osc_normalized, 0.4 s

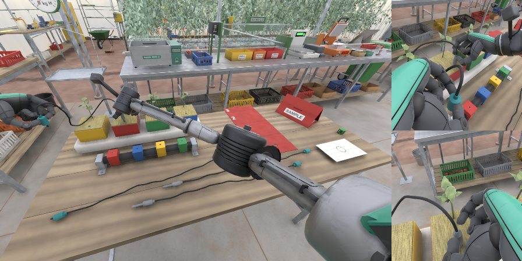R 698 123 1013, 35 57 -74, 86 -51 2, 12, tips 18 27 107, 17 65 108, 6 44 67, -10 43 59, -22 41 54. L 563 284 1092, -36 -66 -66, -86 50 -3, 5, tips 17 -33 106, 18 -60 107, 6 -45 62, -11 -43 55, -22 -42 51. Base. Head -16 35. Camera 120 -24 1353, 74 -23 -64, -28 -96 2

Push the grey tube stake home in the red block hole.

[-0.002, -0.001, 0.006, -0.007, 0.011, -0.002, 0.79, -0.003, 0.016, 0.000, 0.003, -0.010, 0.001, 0.000, -0.004, 0.026, 0.001, -0.015, 0.031, 0.005, -0.009, 0.026, 0.000, 0.000, 0.000, 0.000, 0.000, 0.000, 1.00, 0.000, 0.000, 0.000, 0.000, 0.000, 0.000, 0.000, 0.000, 0.000, 0.000, 0.000, 0.000, 0.000, 0.000, 0.000, 0.000, 0.000, 0.000, 0.000, 0.000]
